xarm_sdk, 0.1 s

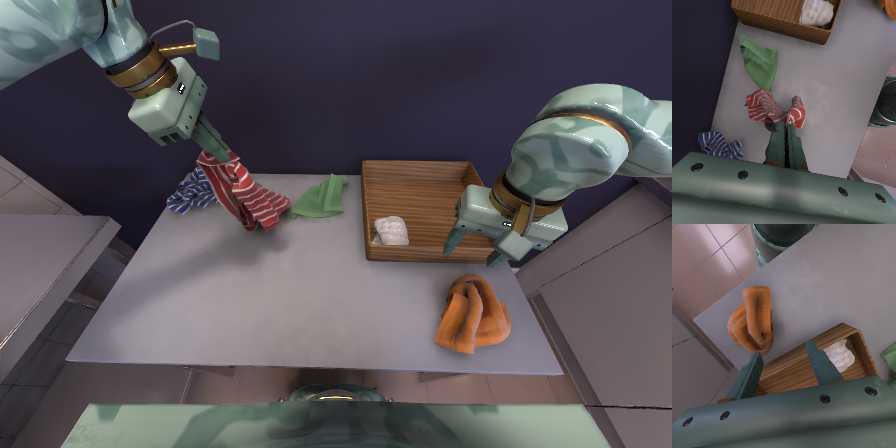R 346 -227 1009, -1 0 -100, 35 94 0, 60. L 488 197 1109, 18 -25 -95, -98 -6 -17, 2. Base. Head 0 52. Camera 153 0 1337, 62 0 -79, 0 -100 0
right.set_servo_cartesian([345.9, -226.7, 1009.3, -179.8, -0.4, 159.8])
right.set_gripper_position(461)
left.set_servo_cartesian([487.9, 197.1, 1108.9, -170.0, -15.0, -89.3])
left.set_gripper_position(18)
base.move(0.0, 0.0, 0.0)
head.move(0.0, 52.0)

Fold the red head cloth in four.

right.set_servo_cartesian([346.0, -226.8, 1009.2, -179.8, -0.4, 159.8])
left.set_servo_cartesian([467.8, 197.9, 1154.4, -169.0, -18.2, -89.8])
left.set_gripper_position(7)
head.move(0.1, 52.0)
